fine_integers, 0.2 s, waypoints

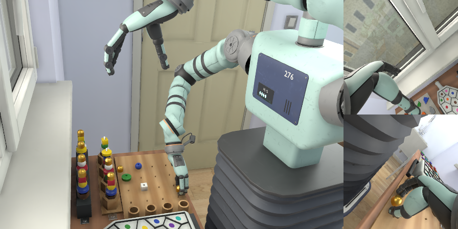R 257 -146 22, 0 0 -100, 12 99 0, 34, tips 13 16 105, 20 62 106, 5 62 105. L 482 83 530, 0 0 -100, -100 0 0, 81, tips 13 10 103, 18 -89 104, 3 -90 105. Base. Camera 637 590 705, -36 -82 -45, -93 37 8
25707,-14617,2173,-1837,-31357,-44,3360,1253,1598,10465,2008,6238,10560,515,6198,10528,48172,8288,53000,-22217,22196,-1,8060,1271,1033,10331,1782,-8907,10425,341,-8956,10524,0,0,0

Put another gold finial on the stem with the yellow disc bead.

25723,-14600,2201,-1843,-31360,-35,3211,1248,1761,10464,2009,6033,10560,517,6044,10530,48174,8294,52997,-22217,22194,2,8060,1271,1033,10331,1782,-8907,10425,341,-8956,10524,-7,1,0
